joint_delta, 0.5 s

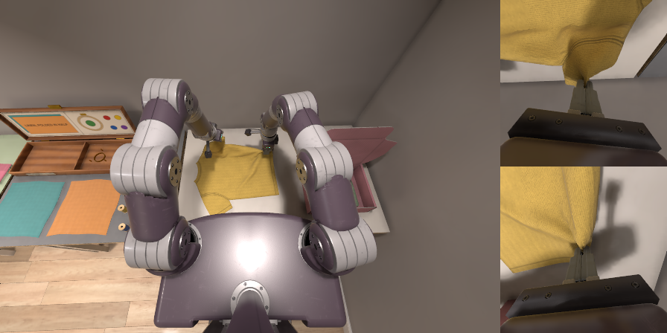R joints -14 65 14 71 -1 31 102, 522 -79 833, -1 -1 -100, 100 3 -1, 4. L joints -3 42 33 87 1 -12 -10, 563 163 898, 51 -3 -86, 20 98 9, 4. Torso joints 786. Base. Head 0 62. Camera 8 0 1643, 47 0 -88, 0 -100 0

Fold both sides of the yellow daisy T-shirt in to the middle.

R508504484480500532493498 L500500500500501500499497 B500500500
